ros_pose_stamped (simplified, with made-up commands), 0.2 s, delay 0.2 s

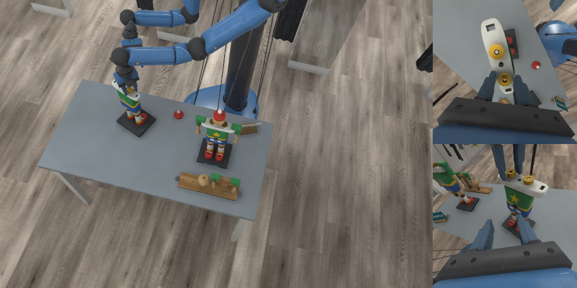R 491 -204 303, 49 67 -56, 81 -59 0, 50. L 610 -102 323, 0 0 -100, -95 30 0, 39. Base. Camera 1070 760 1637, -36 -27 -89, -68 74 5
right_pose: {position: {x: 0.4913, y: -0.2036, z: 0.3033}, orientation: {x: -0.787, y: -0.398, z: -0.420, w: 0.213}}
right_gripper: {position: 0.0502}
left_pose: {position: {x: 0.6096, y: -0.1020, z: 0.3230}, orientation: {x: -0.591, y: 0.807, z: -0.001, w: 0.002}}
left_gripper: {position: 0.0390}
base: {forward: 0.0000, left: 0.0000, turn_left: 0.000}

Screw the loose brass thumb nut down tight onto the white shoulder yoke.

left_pose: {position: {x: 0.6092, y: -0.1019, z: 0.3231}, orientation: {x: -0.883, y: 0.469, z: -0.002, w: -0.002}}
base: {forward: 0.0000, left: 0.0001, turn_left: 0.000}
